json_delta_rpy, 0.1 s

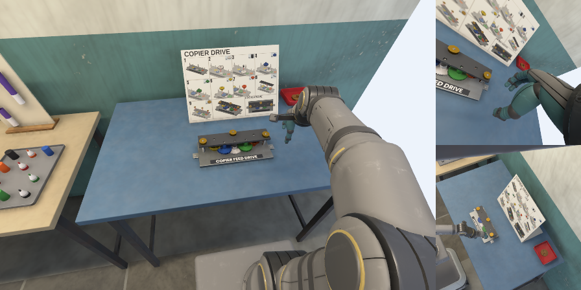R 420 -138 159, 1 0 -100, 93 -38 1, 50, tips 12 8 104, 20 71 105, 5 71 105. Base. Head -9 47. Camera 18 146 573, 68 -11 -73, -16 -99 0

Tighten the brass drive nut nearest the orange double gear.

{"arm": {"grip": 0.63}}
